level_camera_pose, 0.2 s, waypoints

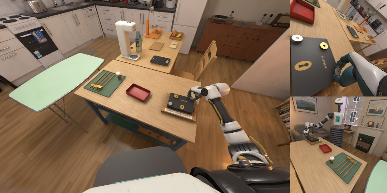R 356 588 450, 1 100 -1, -36 1 93, 19, tips 15 29 124, 23 63 125, 6 64 125, -9 41 57, -21 40 52. Base. Head -8 49. Camera 1425, 0 78 62, 100 0 0
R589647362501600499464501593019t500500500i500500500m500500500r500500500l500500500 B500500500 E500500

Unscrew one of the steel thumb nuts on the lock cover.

R589647363500600500428500570004t501511497i499494498m500494498r499501499
